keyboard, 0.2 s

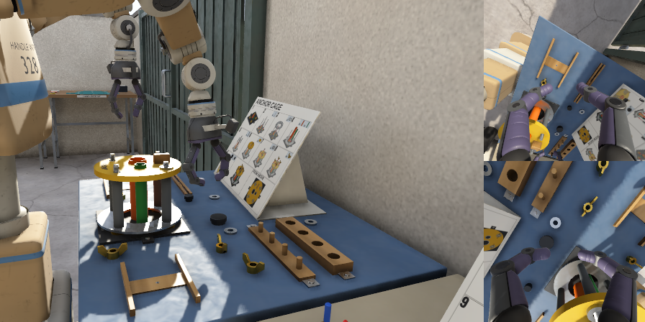R -61 255 811, 13 99 -10, -59 0 -81, 40, tips 0 -29 130, 0 28 130. L -329 146 1130, 0 100 0, 61 0 79, 38, tips 0 28 146, 0 -27 146. Base. Camera 367, 1 24 97, 100 -3 0

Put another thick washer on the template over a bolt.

R> d29 f36 s2 k2 q5 l2
